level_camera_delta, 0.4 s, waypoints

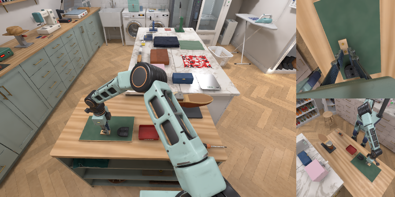R -261 723 457, 0 100 1, 2 -1 100, 20. Base. Camera 766, 0 69 72, 100 0 0

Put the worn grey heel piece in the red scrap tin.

R505468501500500499500 B500500500
